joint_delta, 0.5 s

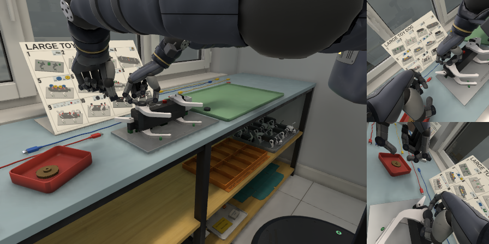R joints 82 8 -88 71 54 -62 51, 648 68 812, 0 1 -100, 94 34 1, 11, tips 17 29 105, 18 66 108, 7 45 62, -10 43 56, -22 41 51. L joints 87 46 -85 72 106 -59 -17, 650 225 871, -10 -13 -99, -76 65 0, 12, tips 18 -28 107, 18 -66 108, 7 -43 74, -10 -40 66, -21 -39 60. Torso joints 561. Base. Camera 337 670 1024, 27 -89 -37, -96 -29 2

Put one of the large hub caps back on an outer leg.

R503502503504502495499489t503523488i504476485m500500500r500500500l500500500 L501500500501499500502501t500500500i500500500m500500500r500500500l500500499 B500500500
